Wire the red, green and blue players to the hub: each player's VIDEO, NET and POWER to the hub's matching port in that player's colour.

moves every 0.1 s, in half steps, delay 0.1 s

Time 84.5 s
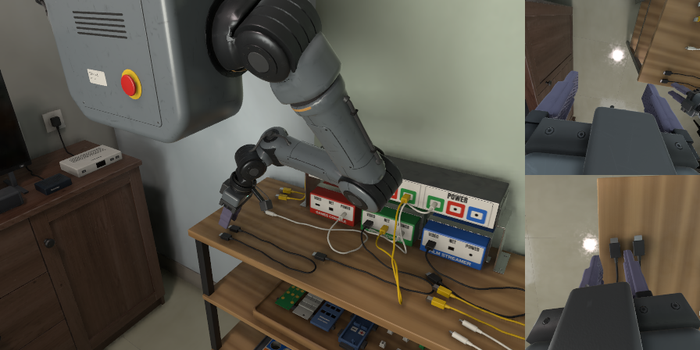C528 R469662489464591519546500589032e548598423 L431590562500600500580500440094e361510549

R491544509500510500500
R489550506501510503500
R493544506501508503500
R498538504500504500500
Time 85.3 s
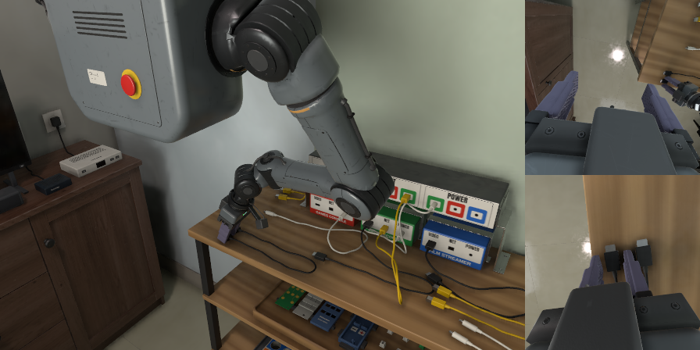C528 R467675491465591521552500585032e544601421 L431590562500600500580500440094e361510549

R500500500500500500468
hold
hold
hold
hold
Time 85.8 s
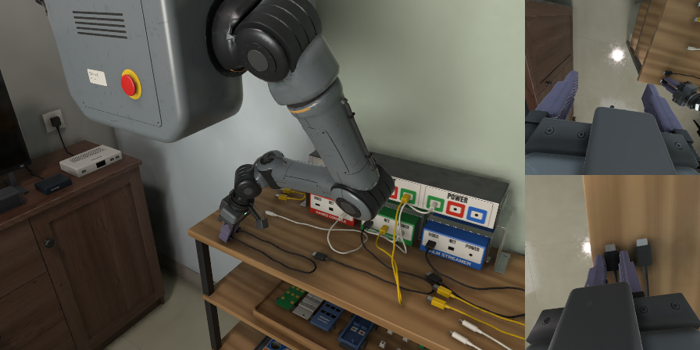C528 R467675490465591521552500585020e544601421 L431590562500600500580500440094e361510549

hold
R500486500
R500458500
R507440503500506500500
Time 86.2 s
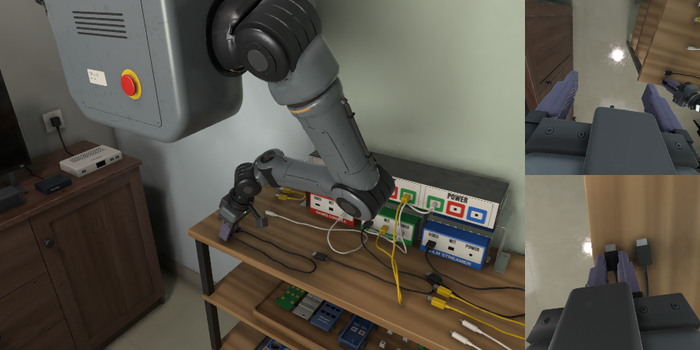C528 R467673490465591521552500585019e545601421 L431590562500600500580500440094e361510549

R521438507500518500500e518492499
R534456511500528500500e518492489
R543480513500534500500
R543496511500536500500
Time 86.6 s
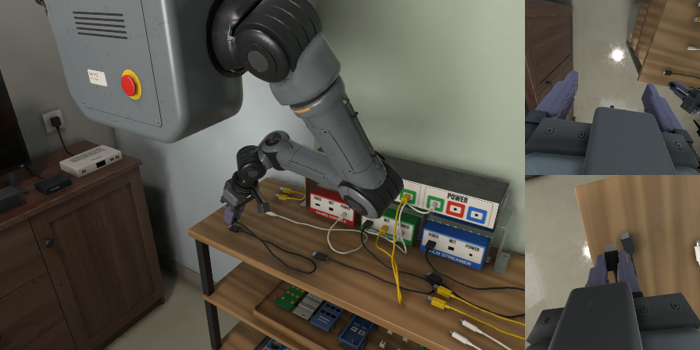C528 R472662492469591527565500576019e548599420 L431590562500600500580500440094e361510549

R545500512500538500500
R546500514500538500500
R548500515500538500500
R547502512500536500500
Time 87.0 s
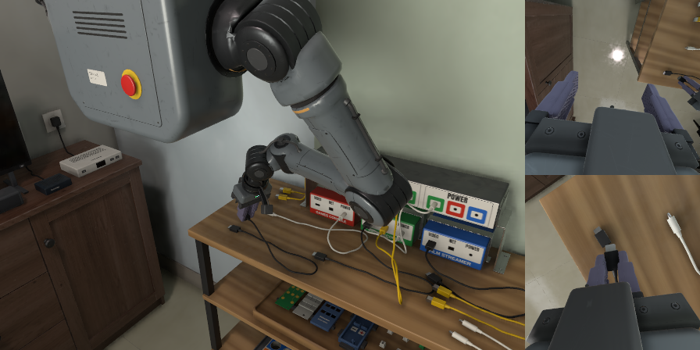C528 R482661495477591534584500555019e550599413 L431590562500600500580500440094e361510549

R547502512500536500500
R547500512500538500500
R547498512500538500500
R548500511501538498500
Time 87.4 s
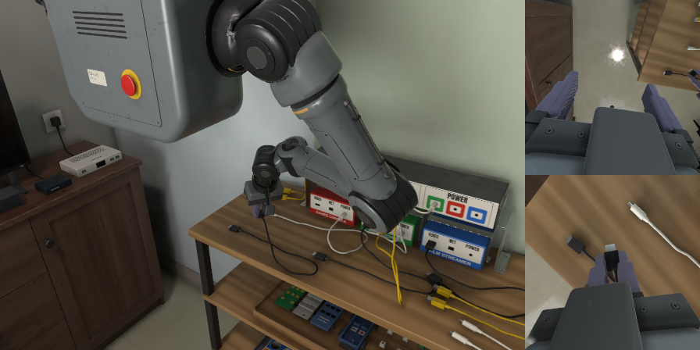C528 R493662498488591539596501529019e550599408 L431590562500600500580500440094e361510549

R547500512501538498500
R546500510500536500500e503498493
R548500511500536500500
R550500511500538500500
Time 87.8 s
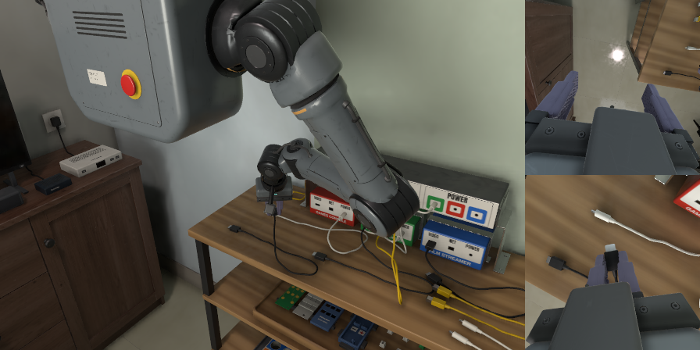C528 R502662500498591541600501504019e550599405 L431590562500600500580500440094e361510549

R546500510500538500500
R546500510501538498500
R548500511501536498500
R548500511500536500500
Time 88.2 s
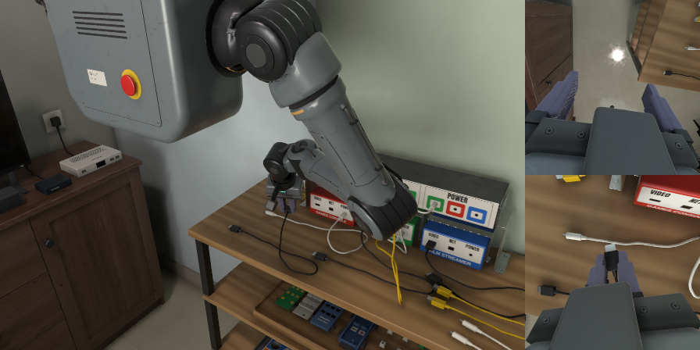C528 R514662503511591540596500472019e549600403 L431590562500600500580500440094e361510549

R546500510500538500500
R545504512500536500500
R549510518500532500500
R545518522500524500500
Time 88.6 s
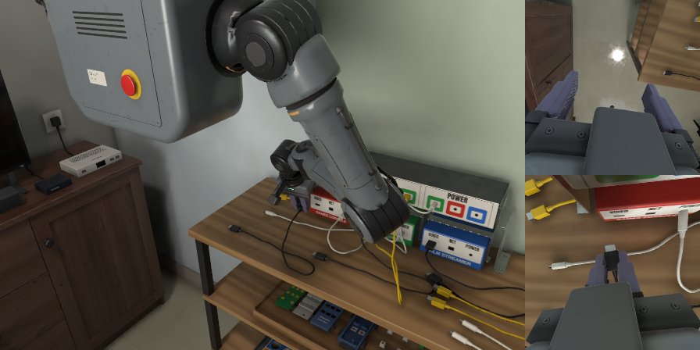C528 R524662505521591535585501447019e546601404 L431590562500600500580500440094e361510549

R532526526500512500500
R518522519500504500500
R507510508
hold
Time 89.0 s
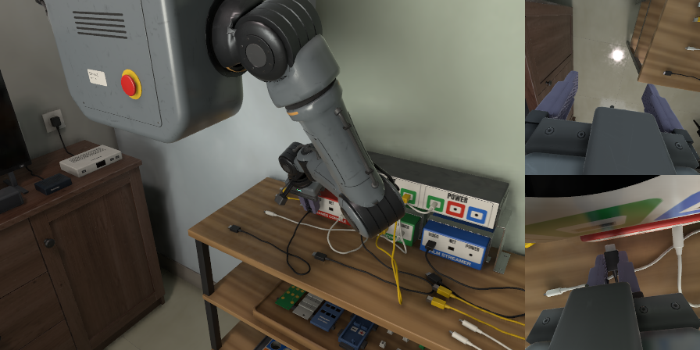C528 R530667510524591533580501440019e546602408 L431590562500600500580500440094e361510549

hold
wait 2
R498500499
hold
hold
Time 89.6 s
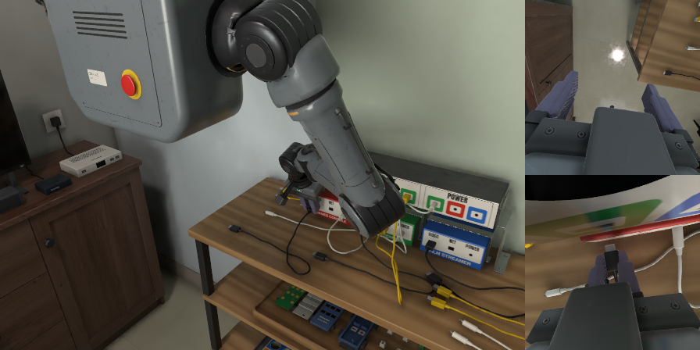C528 R530667510524591533580501440019e546602408 L431590562500600500580500440094e361510549

hold
R504500506
R507500514
R508500517501500498500e508494517
R509498513
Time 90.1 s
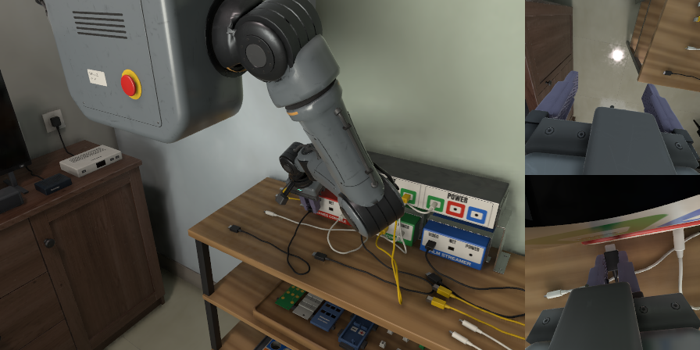C528 R531667511524591533580501440019e545602409 L431590562500600500580500440094e361510549

R514496513503500497500
R518494519
R522492525506502496500
R526490529
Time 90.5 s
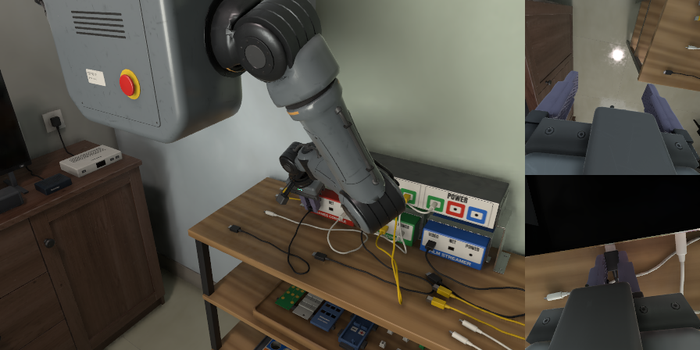C528 R531667512524591533581500441019e546601411 L431591561500600500580500440094e361510549

R530488535509502495500
R533486539
R534486542
R533486539
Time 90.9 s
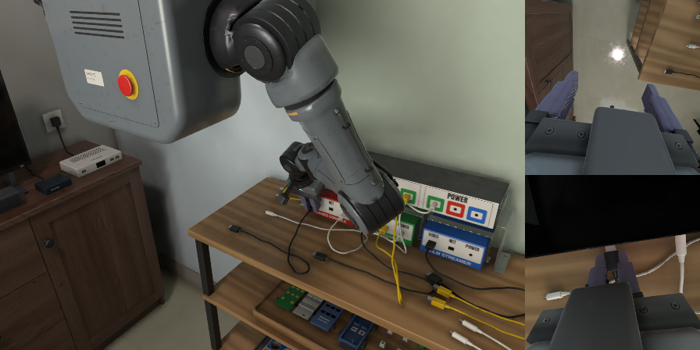C528 R531667512524591533581500442019e546601411 L430591560500600500580500440094e361510549

R529490533509506495500
R522494525505504498500
R516496518503504499500
R512500512503504499500
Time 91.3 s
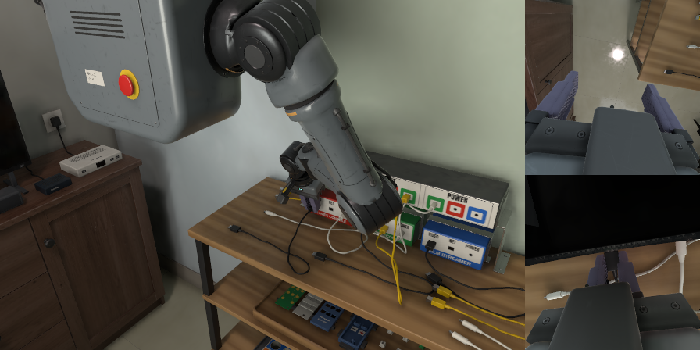C528 R531667512524591533581500441019e546601411 L430591561500600500580500440094e361510549

hold
R512500512503502499500
hold
hold
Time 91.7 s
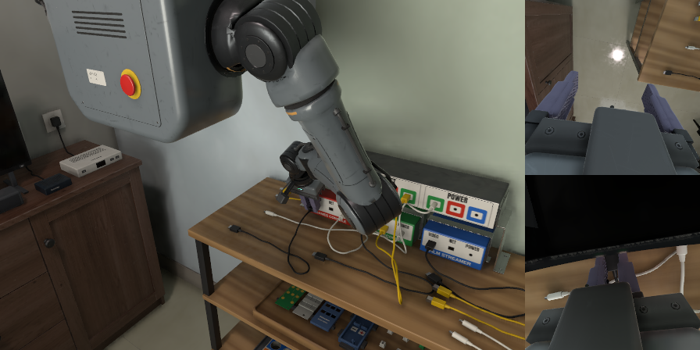C528 R531667512524592532581500441019e545602411 L431590561500600500580500440094e361510549

R506498505
R502500501
R498500495500500500500
R493500490
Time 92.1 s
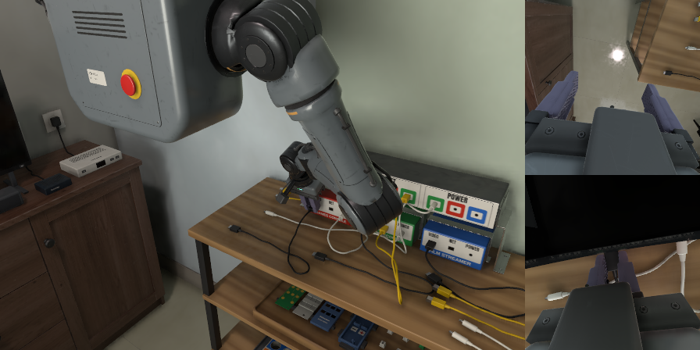C528 R531667512524591533580500440019e546602410 L431590562500600500580500440094e361510549

R489500486
R489500486
R493500492
hold
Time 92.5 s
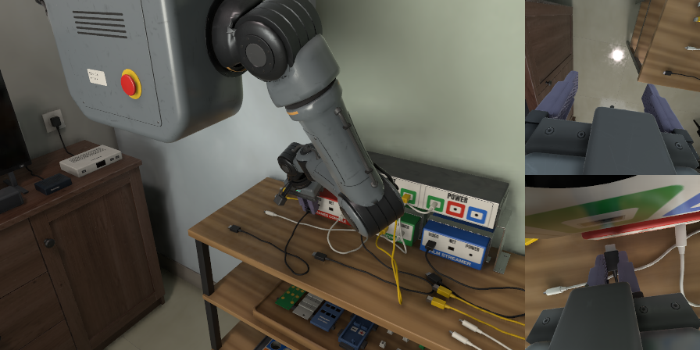C528 R529667509524592532580500440019e546602408 L431590562500600500580500440094e361510549

hold
R506498507497500501500
R513498510497500503500
R514498513
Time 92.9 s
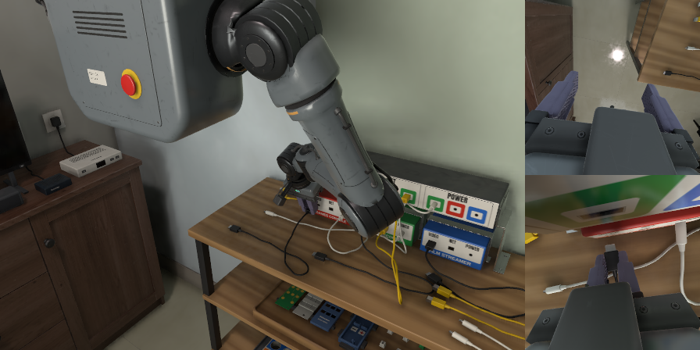C528 R529667509524592532580500440019e545602409 L431590562500600500580500440094e361510549

R511496514
R510496516503500497500
R512496517
R517492521505500498500
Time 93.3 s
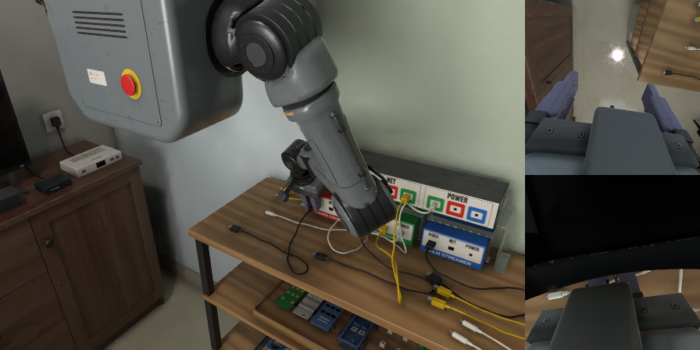C528 R531667512523592531580500440019e543603410 L431590562500600500580500440094e361510549

R517490525506502496500
R520490529
R524488535509500495500
hold
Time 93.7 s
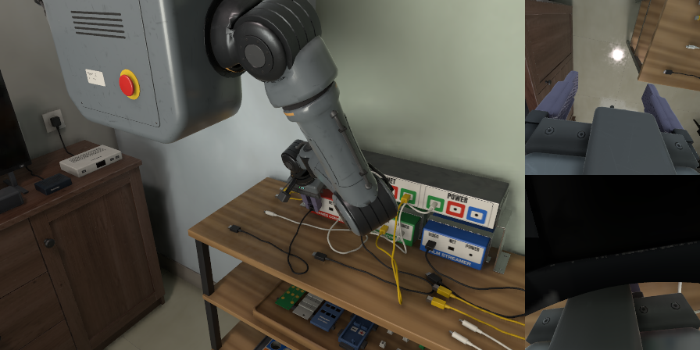C528 R532667512524592531580499440019e544602411 L431591561500600500580500440094e361510549

hold
R513490519505502498500
R508494512502502501500e505498502
R502496505501500503500
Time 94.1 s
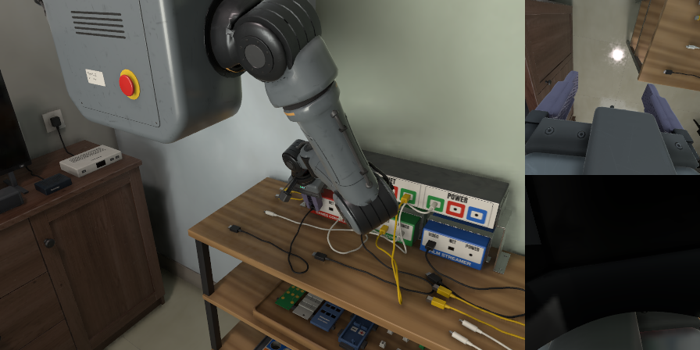C528 R533667513524592531580499440019e544602412 L431591561500600500580500440094e361510549

R496500498499500502500
R497500497
hold
hold
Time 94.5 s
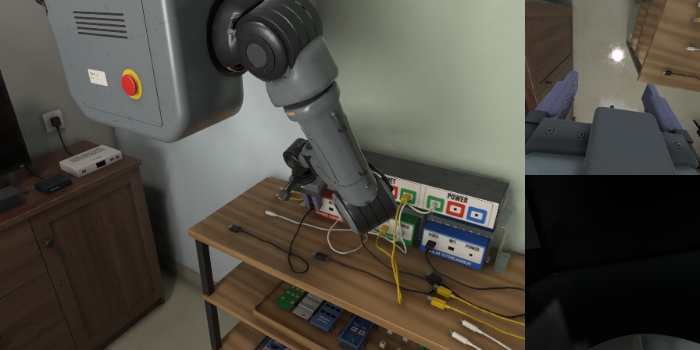C528 R533667513523592531580500440019e543603412 L431590562500600500580500440094e361510549

R497500497500500500510
hold
hold
hold
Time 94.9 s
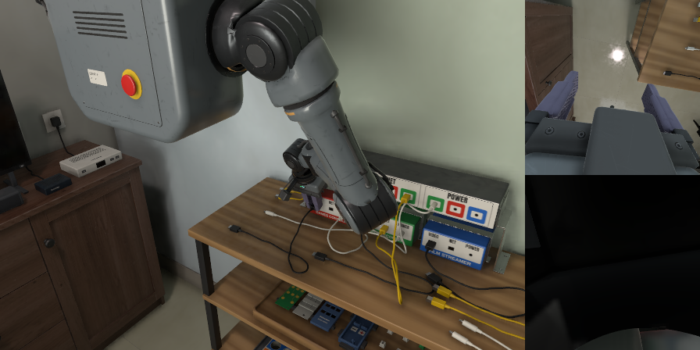C528 R533667513523592531580500440020e544603411 L431590562500600500580500440094e361510549

hold
hold
R498496499
R492476490500498500500
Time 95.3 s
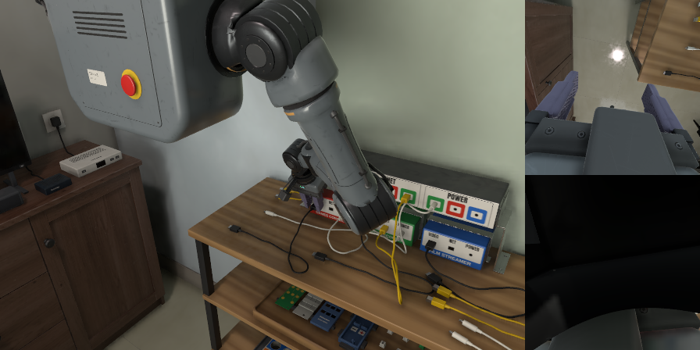C528 R532667513523592531580500440029e543603411 L431590562500600500580500440094e361510549

R484458482
R489468486e494504495
Re517492516
Re530482527
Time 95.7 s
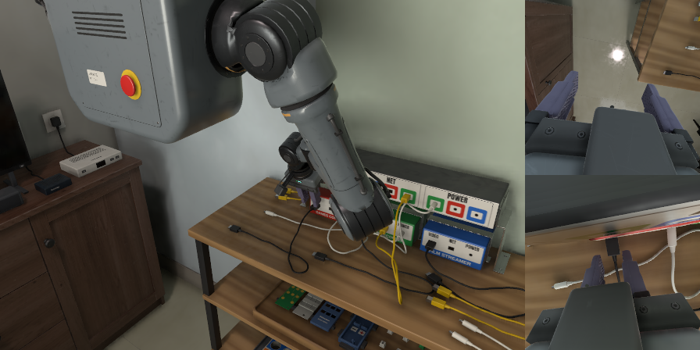C528 R530661510523592531580500441029e542604409 L431590562500600500580500440094e361510549

Re533480528
R499502497e534478531
Re534474533
R500500500e535470535
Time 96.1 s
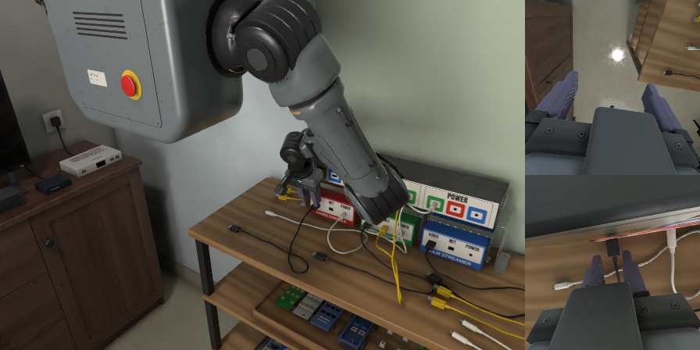C528 R530661510523592531580500441029e549599415 L431590562500600500580500440094e361510549

Re536466538
Re537464539
R500500500499500502500e537460541
Re536456542
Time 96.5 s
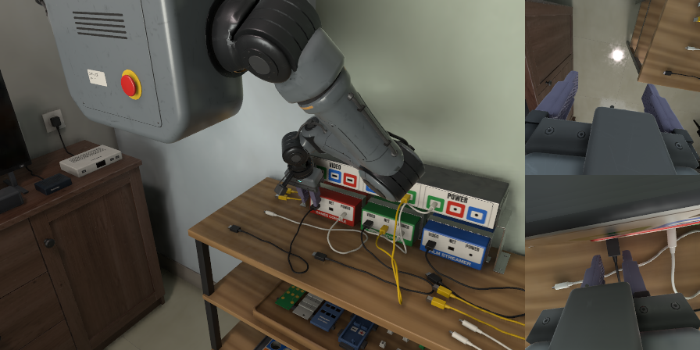C528 R530661510523592531580500441029e558592422 L431590562500600500580500440094e361510549

Re533452543
Re529450544
Re526448545
R500500500500500500493e522448547
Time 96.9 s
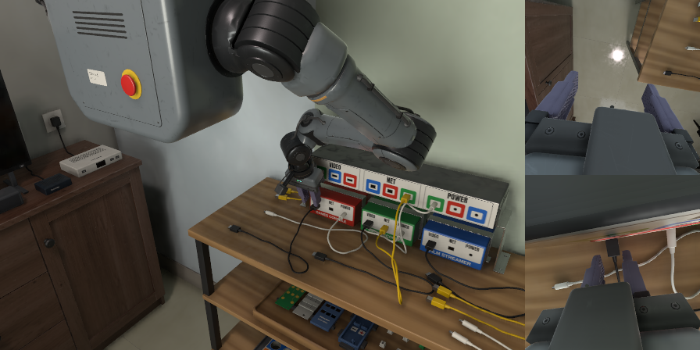C528 R530661510523592531580500441029e565582432 L431590562500600500580500440094e361510549

R492488499497492501500e518456539
R476472496494478504500e512468523
R468470499490468507500
R470480504489466506500
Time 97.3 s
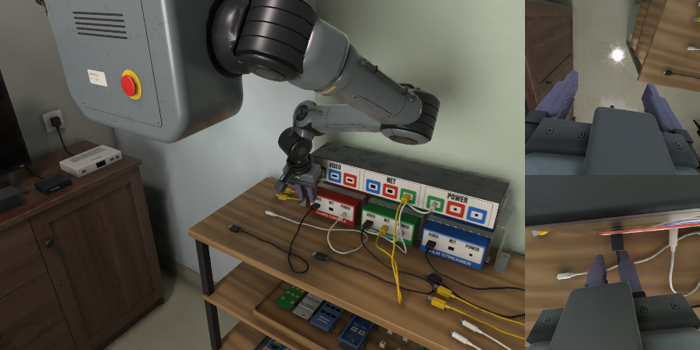C528 R526657509518594531586500450022e569572439 L431590562500600500580500440094e361510549

R470486508489464506500
R470488508489464504500
R470488508488464503500e494478532
R471490507488464503500e493472539
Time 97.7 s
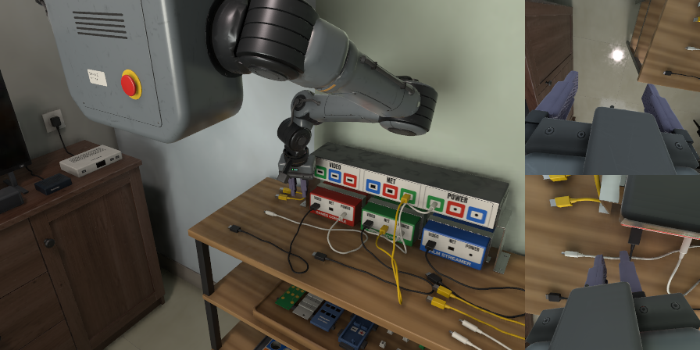C528 R520654511507596526597500475022e569569443 L431590562500600500580500440094e361510549

R474488508488464501500
R473488506488464501500
R473488507488464501500
R474490508487464499500
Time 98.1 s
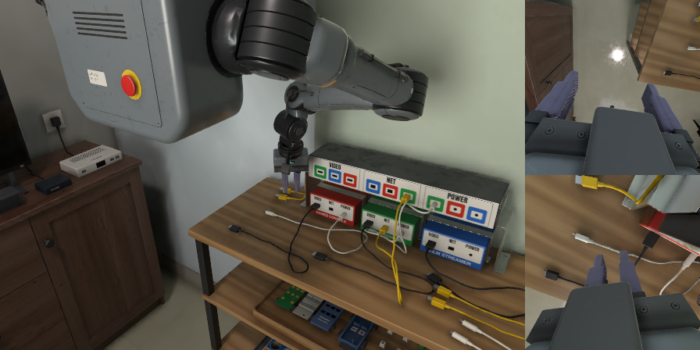C528 R514651512500598518600500502022e567564451 L431590562500600500580500440094e361510549

R475488506488464497500
R473488506488464497500e477466547
R473488506488464497500e477444556
R476486509488466497500e471446555
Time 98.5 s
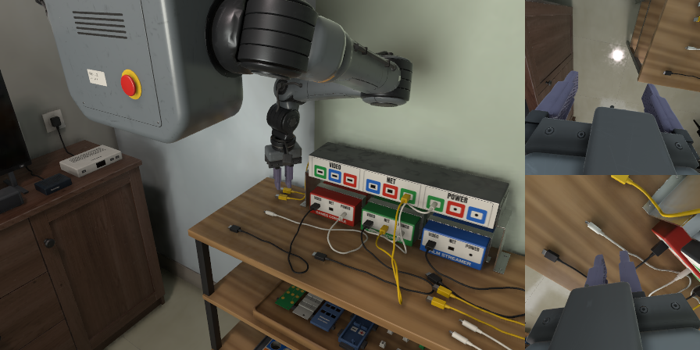C528 R508649514498600508595500530022e562560460 L431590562500600500580500440094e361510549

R477488507489466495500e465462548
R476488505489464495500e464460545
R475488506489464495500e461460544
R476486509492464494500e455464541
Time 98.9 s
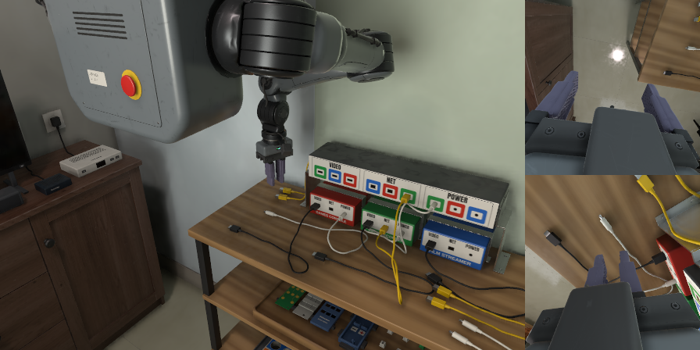C528 R503646515500600500584500554022e555550471 L431590562500600500580500440094e361510549

R477488507493464492500e451460541
R477488507491464491500e448464538
R479488508491464491500e448476532
R479486508493464490500e451482526
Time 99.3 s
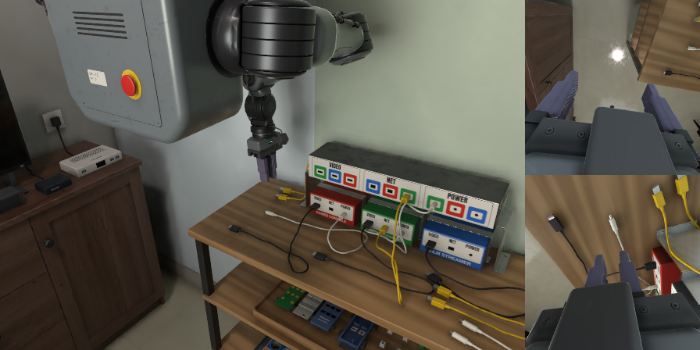C528 R498643517507600494566500575022e545541480 L431590562500600500580500440094e361510549

R479488508493466490500e450482523
R477488507493466490500
R481488509495470491500
R486492507497476492500
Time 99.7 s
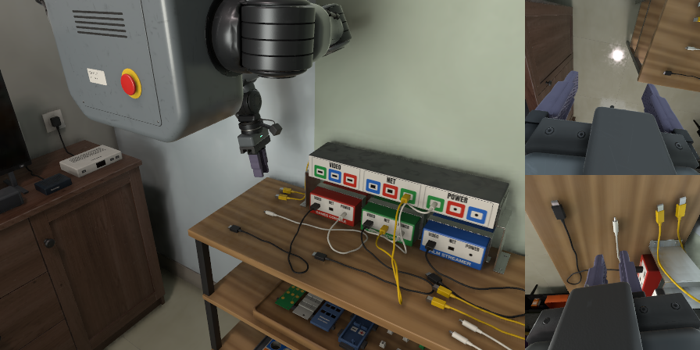C528 R493641519516598492544500590022e534537485 L431590562500600500580500440094e361510549

R491496505500486496500
hold
R500500500500498500500
hold
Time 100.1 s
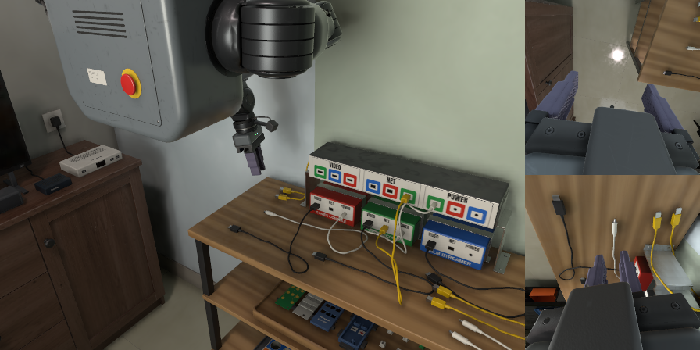C528 R492640519520598493536500593022e529536487 L431590562500600500580500440094e361510549

hold
B502503500
B509510500
B515515500
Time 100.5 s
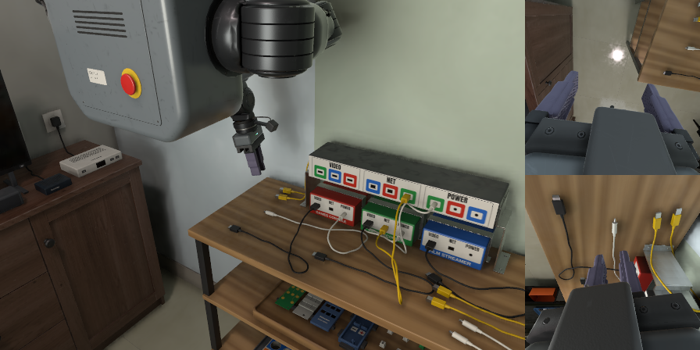C528 R492640520520598493535500594022e529536487 L431591562500600500580500440094e361510549

B513513500
R502498501
hold
hold
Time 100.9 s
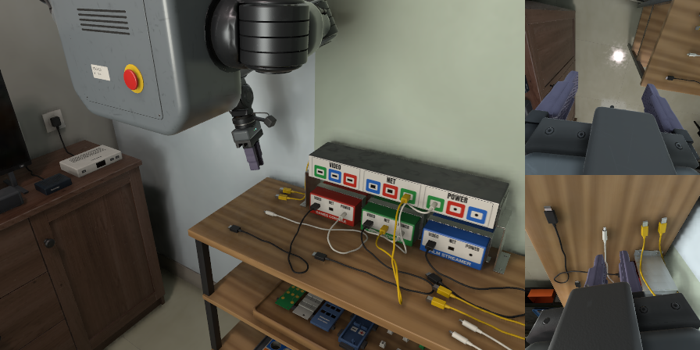C528 R491640527519598493535500594022e528536494 L430590569500600500580500440094e360510556

hold
hold
hold
hold
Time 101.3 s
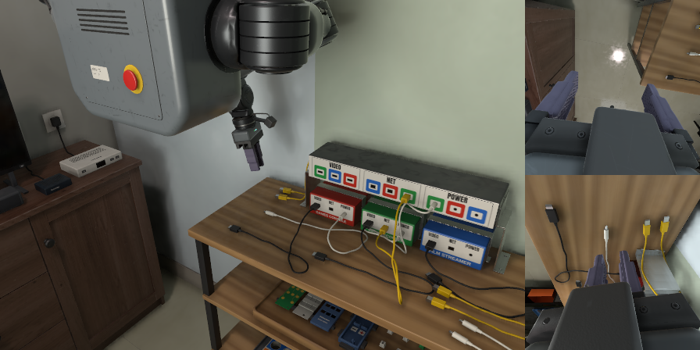C528 R491640526519598493535500594022e528536493 L430590569500600500580500440094e360510555

R502500501
R503500497 B500502500
R506500496 B500504500
R508500497 B499505500
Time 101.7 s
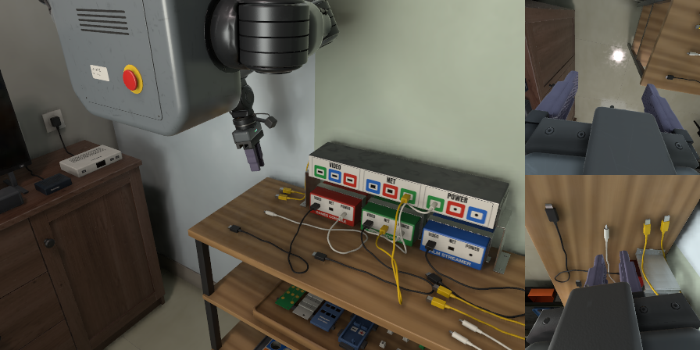C528 R491640526520598493535500594022e528536493 L430590569500600500580500440094e359510556

R511500494 B499506500
R515500491 B499508500
R517500492 B499509500
R517500492 B498511500
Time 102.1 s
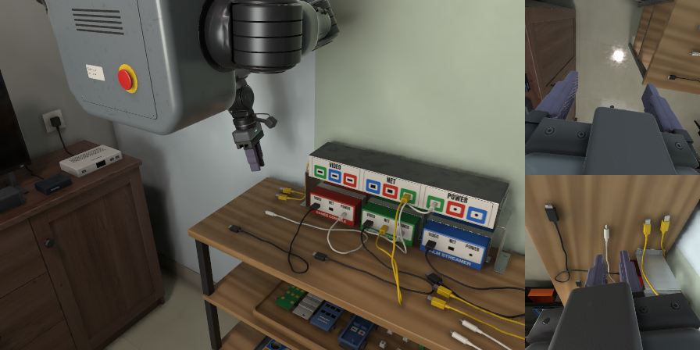C528 R491640526519598493535500594022e528536494 L427590570500600500580500440094e357510557

R521500488 B498512500
R522500486 B498513500
R524500487 B498513500
R526500486 B498514500
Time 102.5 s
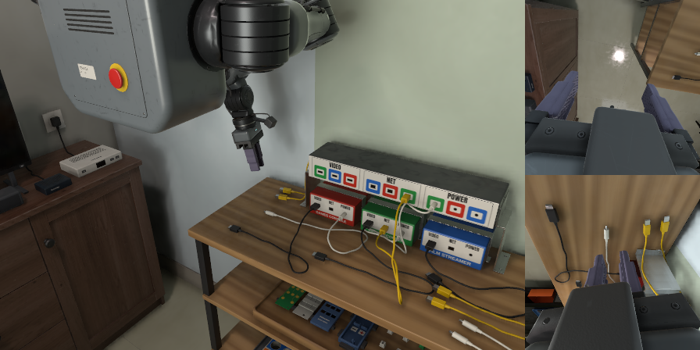C528 R491640526519598493535500594022e528535495 L422590573500600500580500440094e352510559

R526500486 B498515500
R526500486 B498516500
R527500484 B498516500
R530500483 B498516500
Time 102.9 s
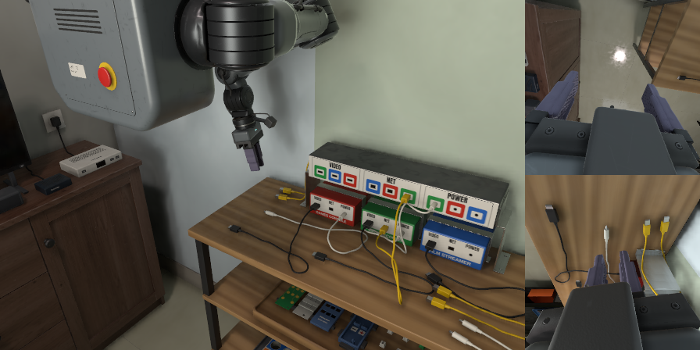C528 R491640526519598493535500594022e528535496 L416590576500600500580500440094e347510563

R530500483 B498516500
R529500485 B498516500
R526500486 B498516500
R526500486e521492488 B498516500
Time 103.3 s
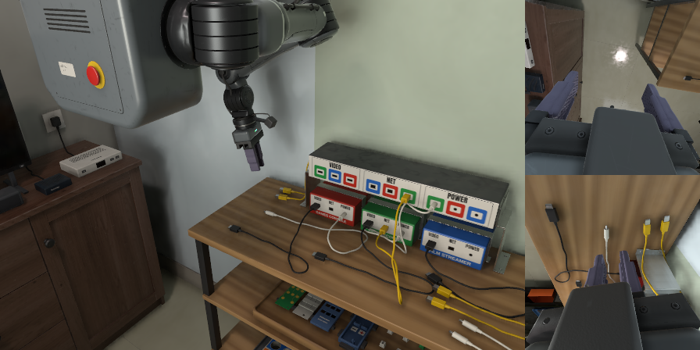C528 R491640526519598493535500594022e528534496 L410590580500600500580500440094e341510566

R526500486e521492488 B498515500
R525500487e521492488 B498514500
R524500485 B498514501
R524498487 B498513501
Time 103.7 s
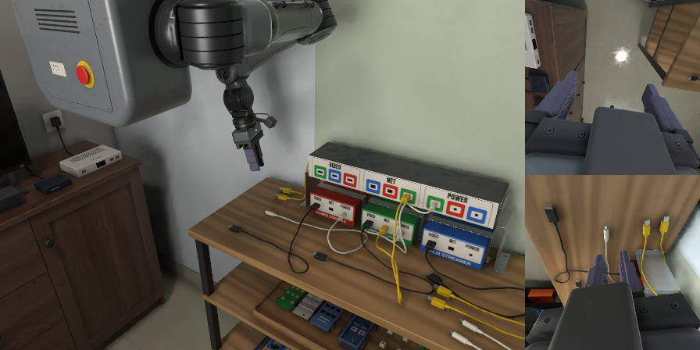C528 R491640526520598493535500594022e527532496 L404590583500600500580500440094e335510569

R520500489 B498512500
R520500489 B499511500
R518500490 B499509500
R514500493 B499508500
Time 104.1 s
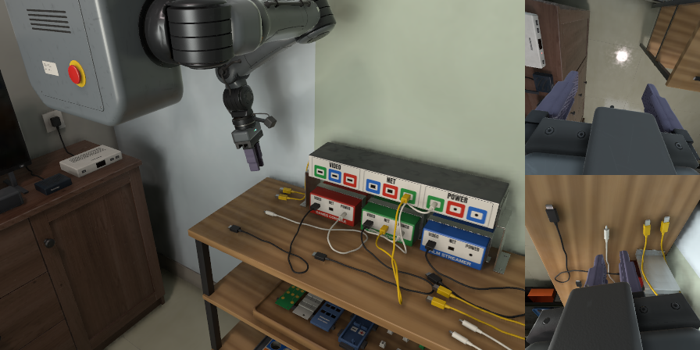C528 R491640526519598493535500594022e527531496 L399590586500600500580500440094e330510572

R512500492 B499507500
R509500495 B499506500
R508500497 B499504500
hold
